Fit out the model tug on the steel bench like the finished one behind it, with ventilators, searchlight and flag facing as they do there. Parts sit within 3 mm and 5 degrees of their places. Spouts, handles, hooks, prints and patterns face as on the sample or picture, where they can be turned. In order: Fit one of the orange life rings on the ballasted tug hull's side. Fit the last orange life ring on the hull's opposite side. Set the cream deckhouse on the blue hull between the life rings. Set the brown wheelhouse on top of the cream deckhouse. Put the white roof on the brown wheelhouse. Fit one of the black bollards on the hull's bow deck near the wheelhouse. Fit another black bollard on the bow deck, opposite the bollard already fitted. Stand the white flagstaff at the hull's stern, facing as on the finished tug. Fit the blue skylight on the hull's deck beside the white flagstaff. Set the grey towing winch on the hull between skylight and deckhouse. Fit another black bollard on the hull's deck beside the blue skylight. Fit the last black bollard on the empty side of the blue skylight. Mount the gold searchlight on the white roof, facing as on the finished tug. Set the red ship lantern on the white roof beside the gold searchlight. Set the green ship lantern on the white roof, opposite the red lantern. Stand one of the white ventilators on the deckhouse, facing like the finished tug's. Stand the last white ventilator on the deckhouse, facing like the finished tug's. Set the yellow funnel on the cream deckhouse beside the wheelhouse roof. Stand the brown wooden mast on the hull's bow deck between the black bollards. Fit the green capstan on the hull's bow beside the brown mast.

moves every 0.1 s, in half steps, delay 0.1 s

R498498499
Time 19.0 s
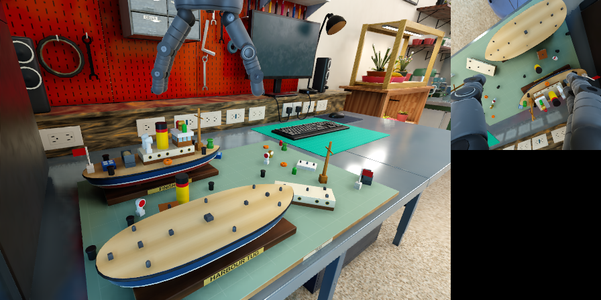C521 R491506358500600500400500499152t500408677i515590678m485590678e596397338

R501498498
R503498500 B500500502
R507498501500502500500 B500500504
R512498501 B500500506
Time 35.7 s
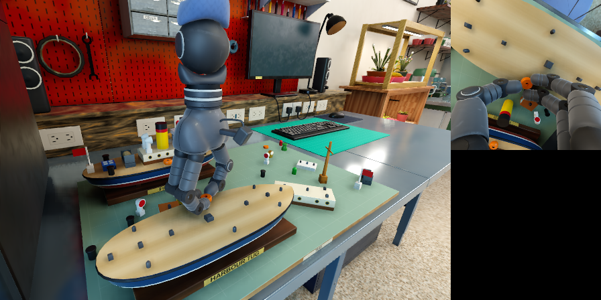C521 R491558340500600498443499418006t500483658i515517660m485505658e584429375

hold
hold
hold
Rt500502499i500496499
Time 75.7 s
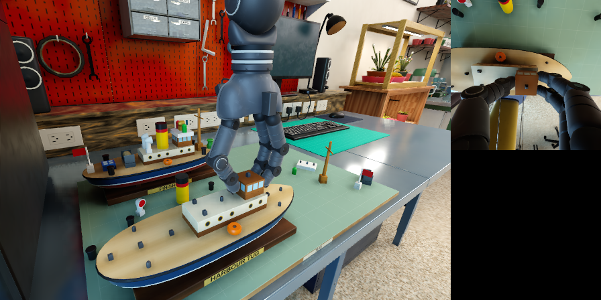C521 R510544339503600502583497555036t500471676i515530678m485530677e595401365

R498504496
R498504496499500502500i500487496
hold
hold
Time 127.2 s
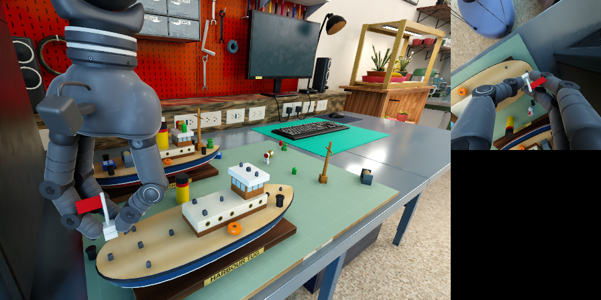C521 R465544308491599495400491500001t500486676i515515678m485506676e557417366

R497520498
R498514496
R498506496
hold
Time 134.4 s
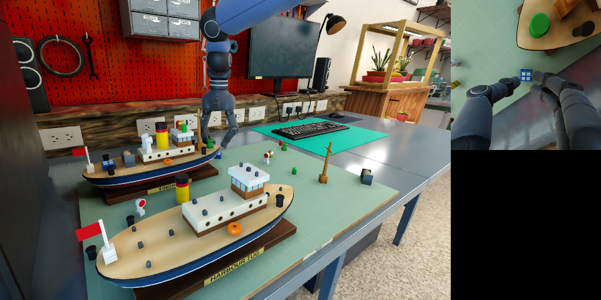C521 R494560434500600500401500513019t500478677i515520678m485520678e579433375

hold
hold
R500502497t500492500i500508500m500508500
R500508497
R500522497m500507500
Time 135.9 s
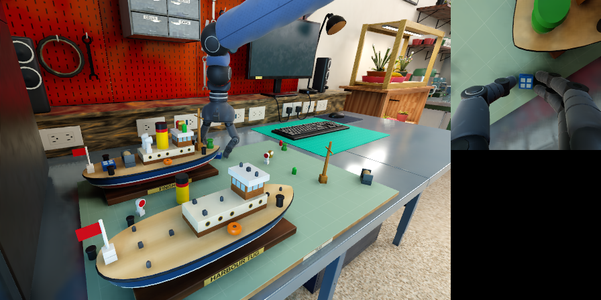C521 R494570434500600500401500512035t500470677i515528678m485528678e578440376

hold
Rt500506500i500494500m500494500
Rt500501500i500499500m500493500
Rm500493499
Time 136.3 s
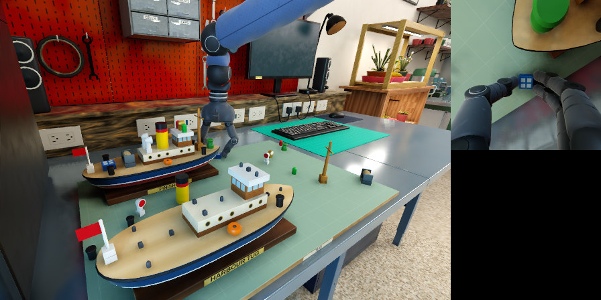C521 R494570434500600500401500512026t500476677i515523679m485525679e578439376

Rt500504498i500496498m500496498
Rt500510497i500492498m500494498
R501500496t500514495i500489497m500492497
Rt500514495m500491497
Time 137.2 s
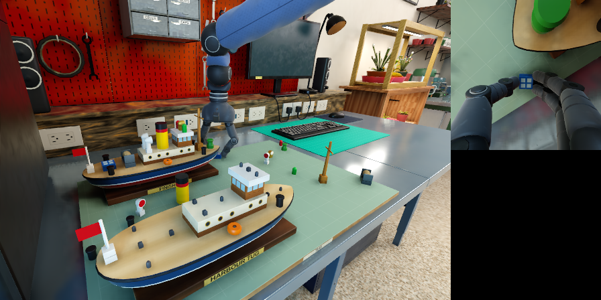C521 R494570434500600500401500512023t500477676i515522678m485523678e578440376

R498460496
R499438494e497468495
R499410494e500448490
R499388492
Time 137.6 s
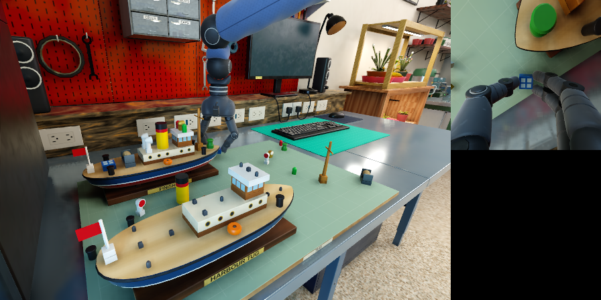C521 R494563433500600500401500512023t500477676i515522679m485523678e579435375

R500372484501496498500
R500364474501490498500
R500366462498480499500e510422477
R501380447498470499500e510422475
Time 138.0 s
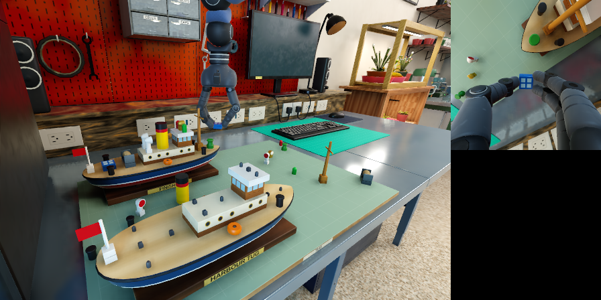C521 R494538431500600501400500509023t500477676i515522679m485523678e583420372

R500402432498462499500
R501430417498456499500
R502460407498448499500
R501488399498442499500e521472489
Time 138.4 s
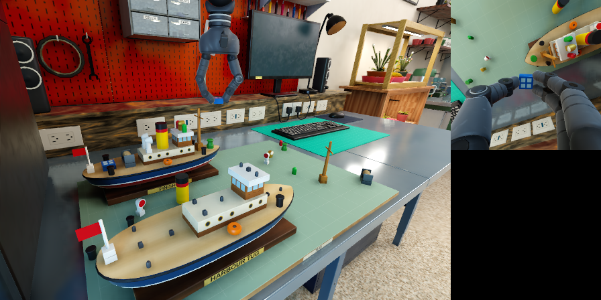C521 R494518418500600501401500484023t500477676i515522679m485523678e589405367

R499510395498438499500e515478491
R496522395498436499500t500512496i500489496
R494528394498434499500
R492528397498434499500
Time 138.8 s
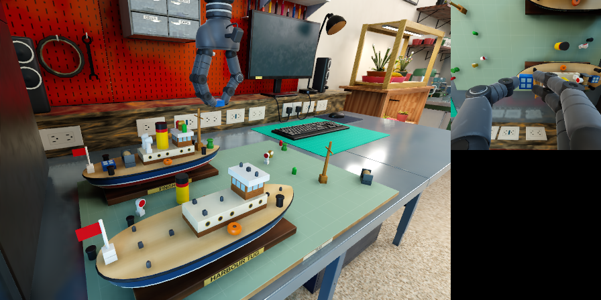C521 R494519397500600501418500443023t500477676i515522679m485523678e594399365

R488528399497434500500e490494497
R485528399497434500500e482494496
R481528398497434500500e475496496
R478528399498436499500
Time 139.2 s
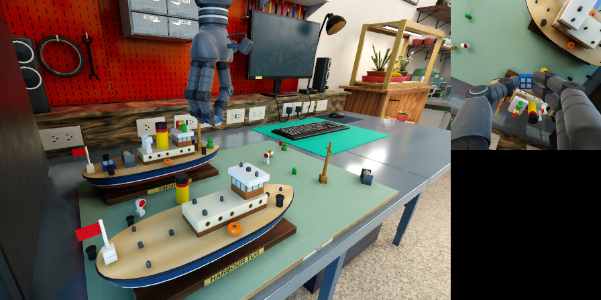C521 R492525376500600501453500412023t500477676i515522678m485523678e592396363

R475528399500436500500
R474528401499436502500
R472530399497436500500e450500496
R469530400498438499500
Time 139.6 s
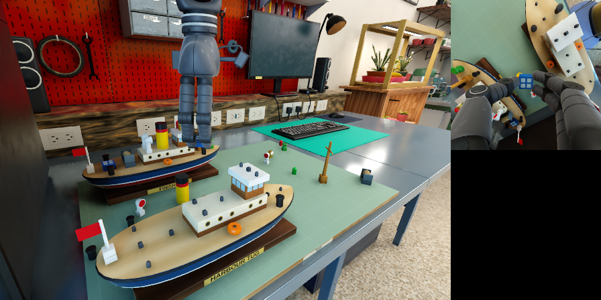C521 R487532356500600501498501400023t500477676i515522678m485523678e584396362

R463530395500444500500
R461532391499450502500
R461532391497460500500e422512490
R461532394497470500500
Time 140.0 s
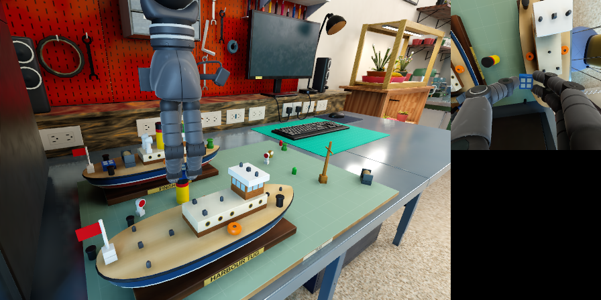C521 R480538335500600500539500408023t500477676i515522678m485523678e569396360

R465528409500480500500
R473524431500488500500
R481520452
R488516470
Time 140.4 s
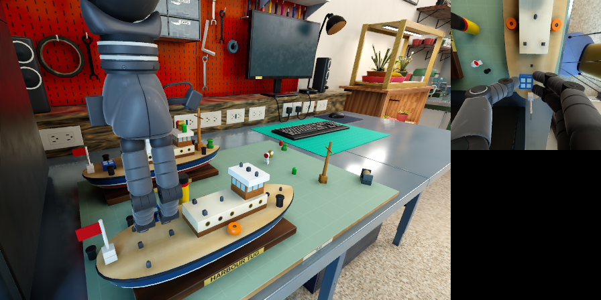C521 R473545316501600500553500415023t500477676i515522678m485523678e553398357

R494514482
R497512490
hold
R498500496
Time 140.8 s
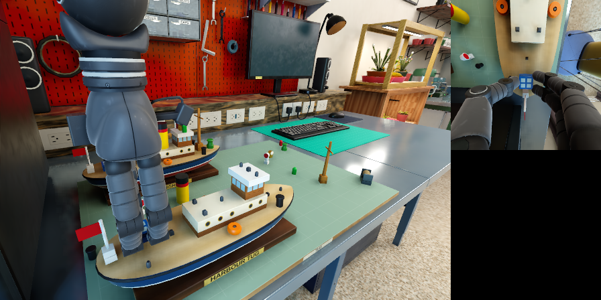C521 R471549312501600500554499416023t500477676i515522678m485523678e548401357

hold
hold
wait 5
R498500499
hold
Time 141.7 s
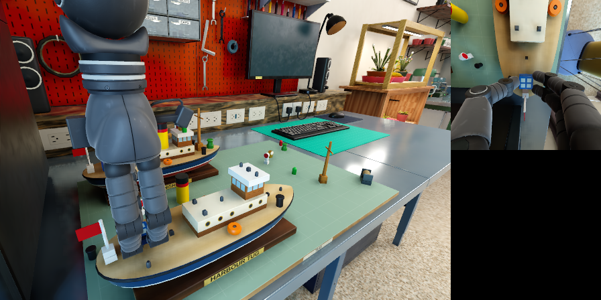C521 R471549312500600500554499416023t500477676i515522678m485523678e548402357

R501502498
R501502498499500502500e504500501
R500504497e503504502
R498504499
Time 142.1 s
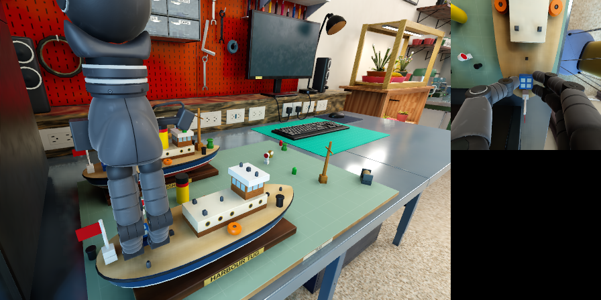C521 R471550312500600499554499416023t500477676i515522678m485523678e549402357

R500506497
R500506497
R500508497
R498510499
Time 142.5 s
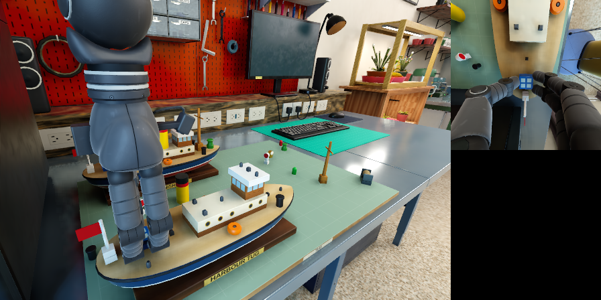C521 R471551312500600499554499416023t500477676i515522678m485523678e548403358

R498510499
R500510497
hold
hold
R498502499
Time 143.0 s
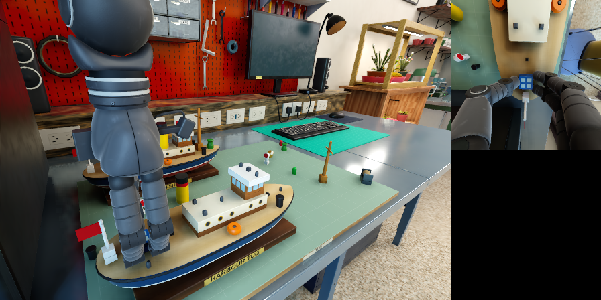C521 R471553312500600499554499416022t500477676i515522678m485523678e548404358

R498498499
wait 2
R500498497t500506498i500494498m500495498
Rt500499500i500499500m500499500
Rt500499500i500502500m500501500
Rt500497500i500503500m500503500
Ri500503500m500503500
Rt500498500
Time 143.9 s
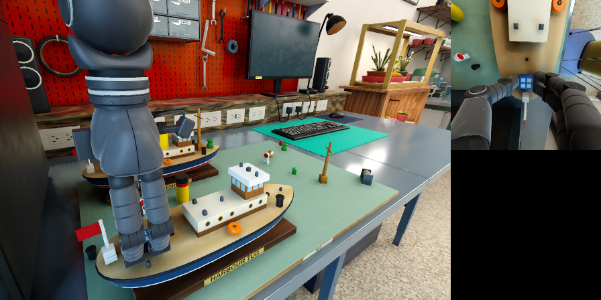C521 R471552312500600499554499416028t500475677i515525678m485525679e548404358

hold
Rt500498500
hold
Rt500498500
R498494499t500498500
R498486499
R500472497
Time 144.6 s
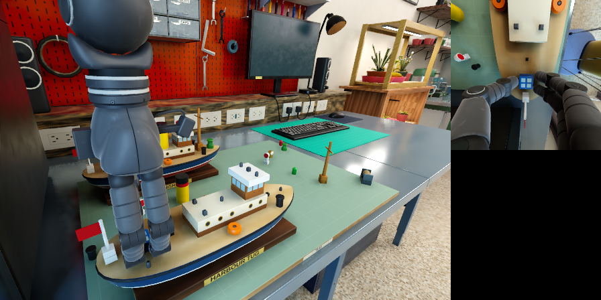C521 R471552312500600499554499416030t500473676i515526678m485527679e548404358

R502454497
R512436504e536456490
R527422514m500499500
R547420527501502498500
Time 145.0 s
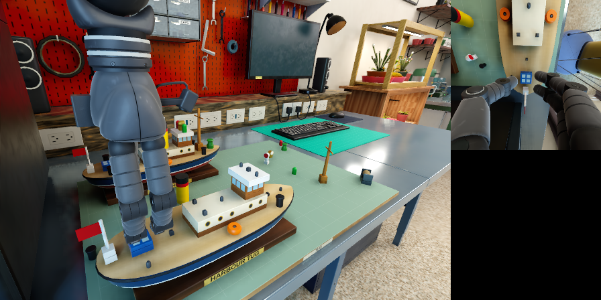C521 R473542313500600499554500416031t500472676i515526678m485527679e553398357

R571430543501504498500e606458504
R591450556498508499500e624472511
R603470566498514499500e633488515
R611484569500520497500e633502515
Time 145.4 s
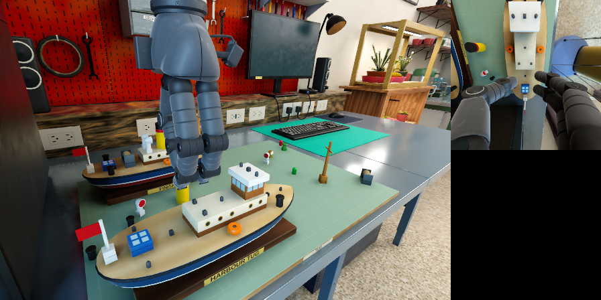C521 R489529323499600499550499413031t500472676i515526678m485526679e574388357

R612496568500524497500e633514512
R609504568501528498500e632520510
R606512565501530498500e625526506
R606516565500530497500e624532503
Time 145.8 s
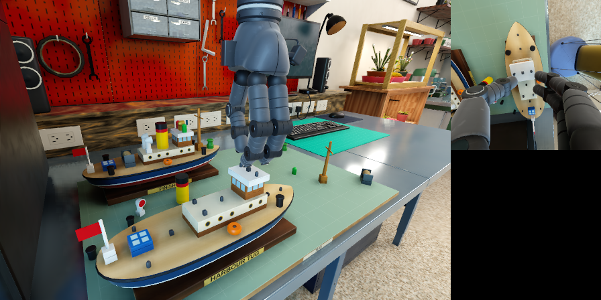C521 R512529338499600498534499406031t500472676i515526678m485526679e602390359

R606520565500532497500e621536498
R606522565501532498500e619540494
R606524565501532498500e615542489
R606524565501532498500e612544484
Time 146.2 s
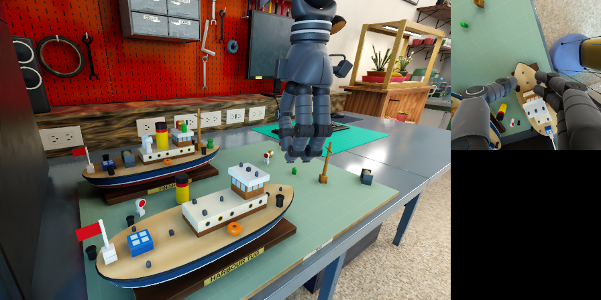C521 R535534352499600498512498401031t500472676i515526678m485526679e629397359

R606524565501534498500e608548478
R606524565501534498500e607548474
R605524564501532498500e598550472
R606524565502530497500e595550470
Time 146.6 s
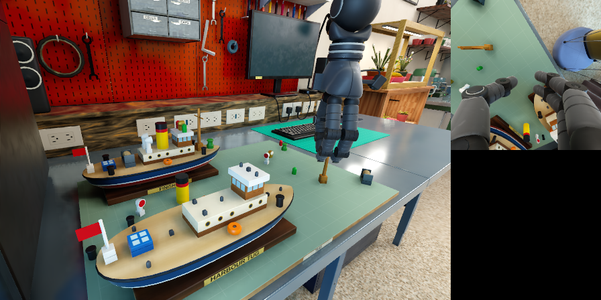C521 R557539366498600497488497401031t500472676i515526678m485526679e653406354

R608524567502530497500e589552468
R608524567500528497500e582552467
R608524567501522498500e576550465
R605526567501518498500e576568468
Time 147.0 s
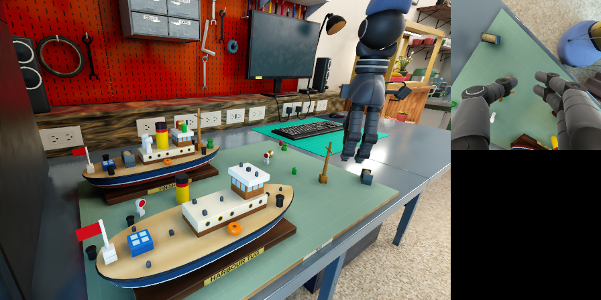C521 R579545380498600497468496405031t500472676i515526678m485526679e672416347

R602528565501514498500e576596471
R588532553502508497500e561596477
R568534540502504497500e541576484
R542530528
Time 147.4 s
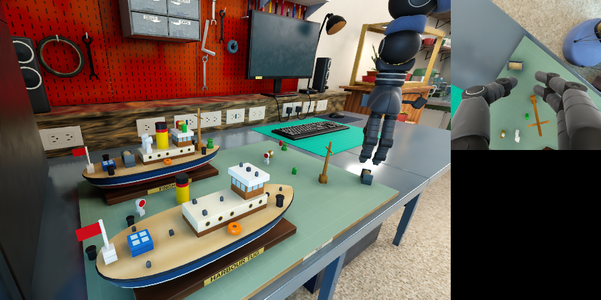C521 R599552392498600497460496408031t500472676i515526678m485526679e687433340

R520526513
R508520506
R503514500
R501508498
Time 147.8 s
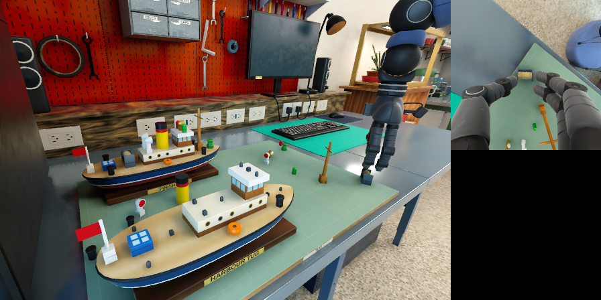C521 R604558396499600497460497409031t500472676i515526678m485526679e689439339

R500502497
hold
hold
hold
hold
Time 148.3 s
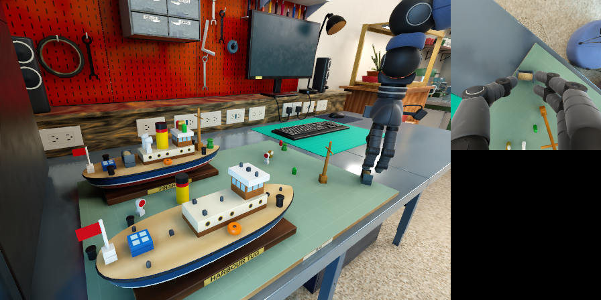C521 R604559396499600498460497409031t500472676i515526678m485526679e689439339

R500506497500502500500t500492501i500508500m500509500
R497518498t500490501i500510500m500511500e503518502
R497534498t500491500e501528506
R498542499e501528506
R500532497e499518504
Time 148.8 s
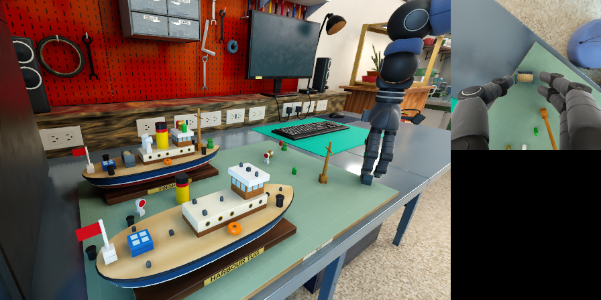C521 R604563396499600497459497409048t500464677i515534678m485535679e689442340

R500516497
R498504496
hold
hold
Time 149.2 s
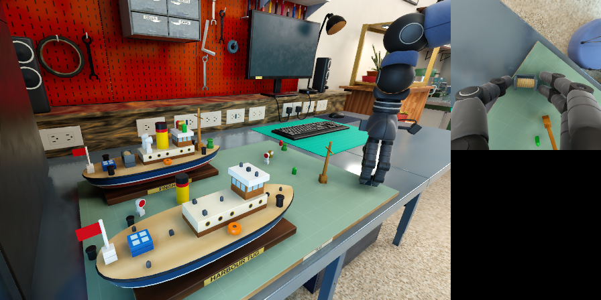C521 R604569396499600497459497409052t500462676i515536678m485537679e688444341

hold
Rt500505500i500494499m500494499
hold
Rt500505500i500495500m500494500
Rt500505500i500496500m500495500
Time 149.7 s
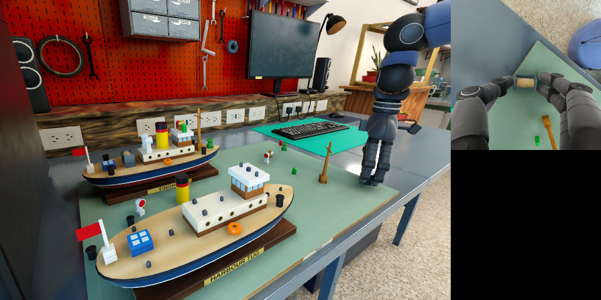C521 R604568396499600497459497409045t500465676i515532678m485533678e689444341

Rt500501500i500496500m500495500
Ri500499500m500499500
Rt500504499i500498499m500497499
Rt500509498i500496499m500495499
Rt500511497i500493498m500493498
hold
Rt500510497i500492498m500492498
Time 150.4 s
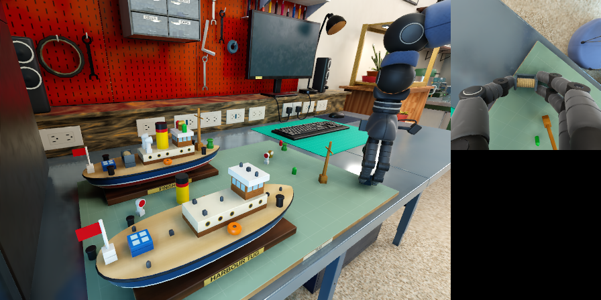C521 R604568396499600498459497409039t500468676i515530678m485530678e689444341

hold
hold
R500488497
R498478496
R494458495
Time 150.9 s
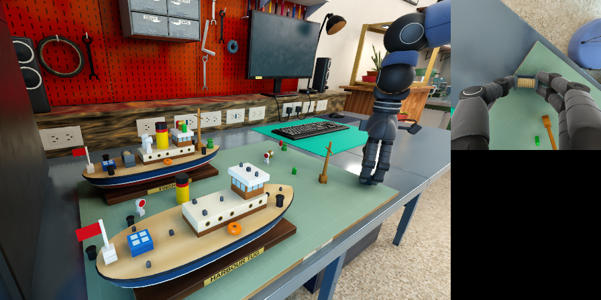C521 R604568396499600498459497409038t500468676i515529678m485530678e689444341

R486442489
R463422476e493476502
R438414459500496500500e483462509
R415418443500490500500
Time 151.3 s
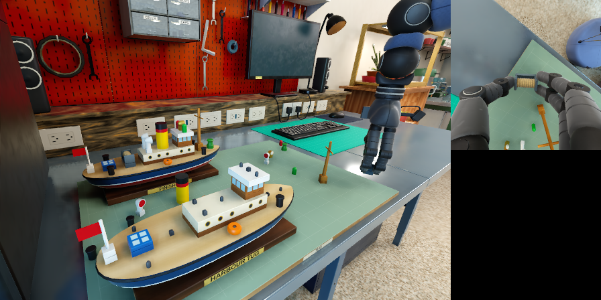C521 R601557393499600498459497409038t500468676i515529678m485530678e689441340

R398430433498484499500
R392444431498478499500e438454540
R387454430497472500500e428452543
R386462428497466500500e423452544
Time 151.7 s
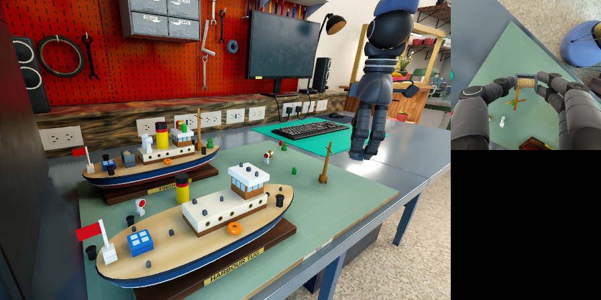C521 R581543381499600498468498405038t500468676i515529678m485530678e679432346

R386470426497464500500e414454545
R387472427499464502500e410456541
R387472427499462502500
R387472427499462502500
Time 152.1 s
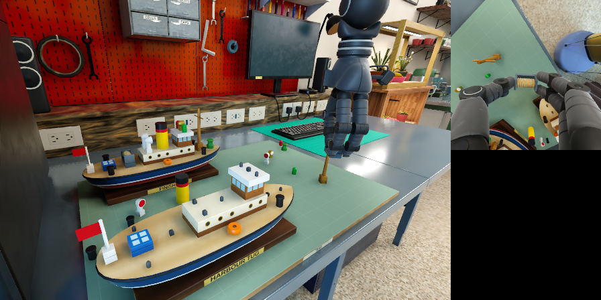C521 R558536367500600498492498400038t500468676i515529678m485530678e660420356

R386472426497462500500e389462535
R386472426497462500500e383460530
R384472427499462502500e385464524
R387474427499464502500e381468519
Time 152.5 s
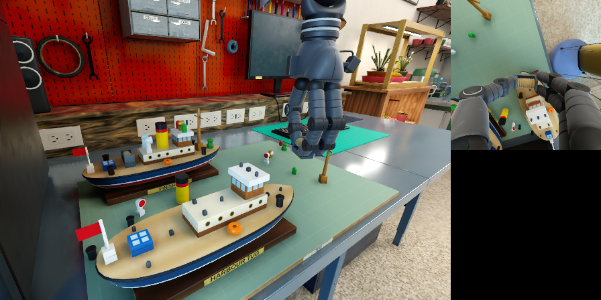C521 R535531352501600497519497402038t500468676i515529678m485530678e636411363

R386478426499464502500e376472515
R386484426499466502500e373478510
R382490423497470500500e365486506
R381500425497476500500e364494502
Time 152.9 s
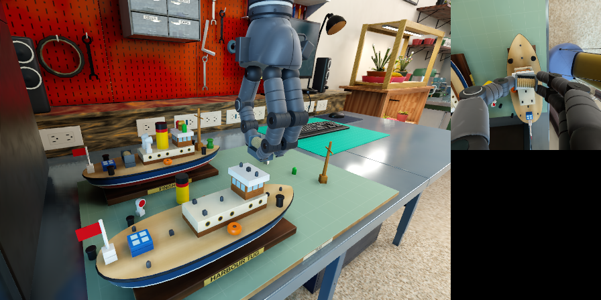C521 R512527338502600498544497410038t500469676i515529678m485530678e608404366

R381514425499480502500e363504500
R398536433500486503500e378520501
R416552445500492503500e395536501
R447562464e428546507
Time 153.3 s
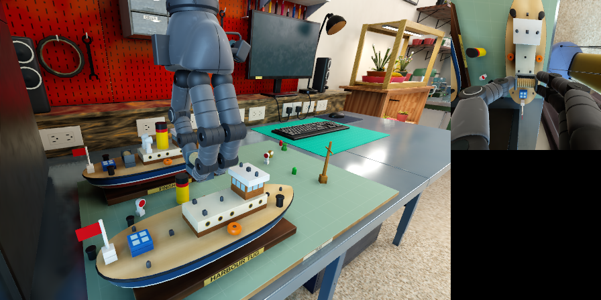C521 R488530323503600498557496418038t500469676i515529678m485530678e578403365

R470564479499500502500e456550511
R487552490
R494538495
R498522496
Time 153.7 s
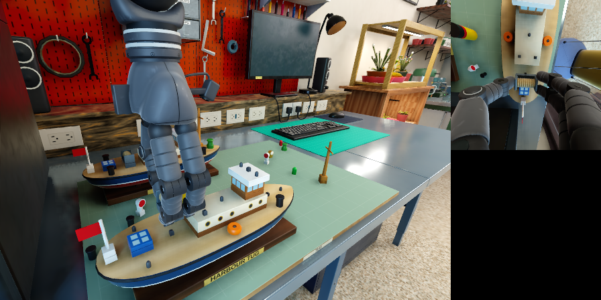C521 R480543318503600497558496418038t500469676i515529678m485530678e565412366

R500514497
R500506497
hold
R500498497
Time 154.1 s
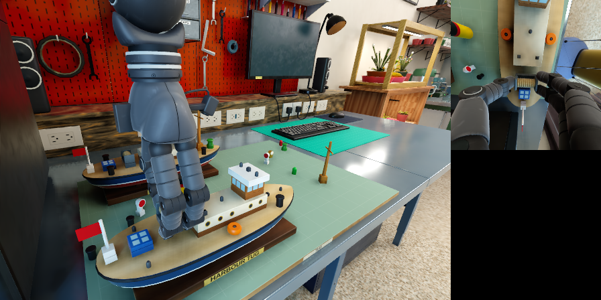C521 R480547318502600497558496418038t500469676i515529678m485530678e564414367

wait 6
R500500497
R501502498
R501504498
R501504498
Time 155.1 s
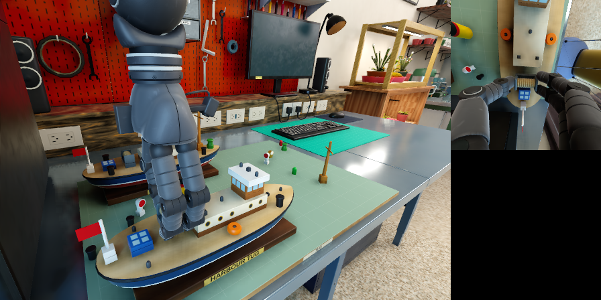C521 R480547318502600497557496418038t500469676i515529678m485530678e564415368

R500504497500502500500
R500504497
R500506497500500500500
R500506497
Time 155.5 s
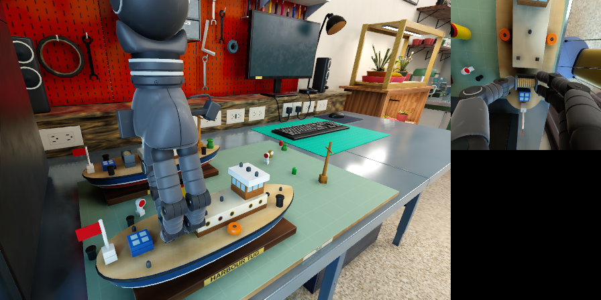C521 R481548318502600497557496418038t500469676i515529678m485530678e564416368

R500508497
R498510496
R500510497
R500510497
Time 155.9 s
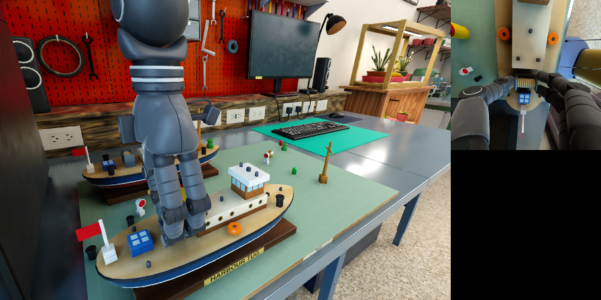C521 R480550318502600497557496418038t500469676i515529678m485530678e564417368

R500508497
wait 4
R500500497t500504499i500496499m500495499
R500498497t500499500i500499500m500499500
R500496497t500499500i500501500m500502500
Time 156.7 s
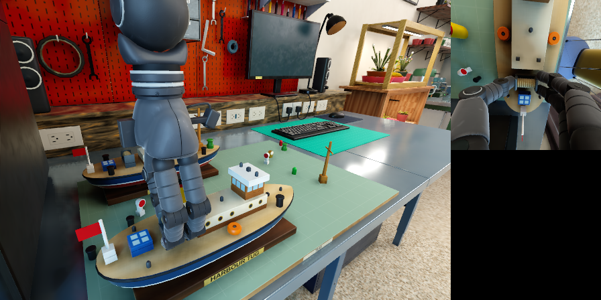C521 R481551318502600497557496418039t500468676i515530678m485530678e563418368

R500494497t500498500i500503500m500503500
R500490497t500497500i500504500m500504500
R500484497t500496500i500504500m500504500
R500472497t500497500m500504500e508480496
